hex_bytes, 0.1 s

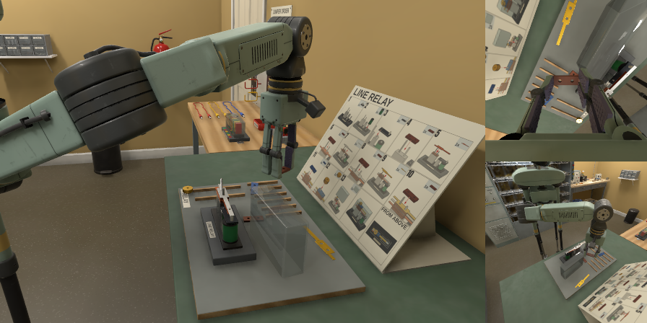R 82 266 668, 0 100 0, -71 0 -70, 43. Base. Camera 1266, 1 37 93, 100 -1 0

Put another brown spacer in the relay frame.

77A88C7F17FC807658B8C800800800
